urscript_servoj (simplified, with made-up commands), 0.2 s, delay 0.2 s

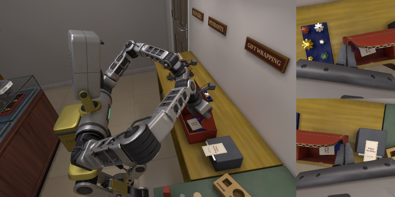R joints 127 26 -113 90 -80 66 41, 552 -88 180, 49 10 -87, 33 -94 8, 2. L joints 128 32 -114 93 -80 66 37, 548 124 180, 48 -9 -87, -34 -93 -10, 2. Torso joints 308. Base. Camera 321 -629 728, -2 80 -60, 99 -9 -14
right: servoj([2.2108, 0.4568, -1.9681, 1.5688, -1.3984, 1.1497, 0.7120])
right: rq_move(250)
left: servoj([2.2360, 0.5527, -1.9956, 1.6173, -1.3913, 1.1529, 0.6391])
left: rq_move(250)
set_torso([0.308])
set_base([0.000, 0.000, 0.0000])

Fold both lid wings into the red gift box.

right: servoj([2.2651, 0.3879, -2.0359, 1.5896, -1.4163, 1.1444, 1.0887])
right: rq_move(254)
left: servoj([2.2824, 0.4843, -2.0558, 1.6326, -1.4140, 1.1501, 1.0166])
left: rq_move(255)
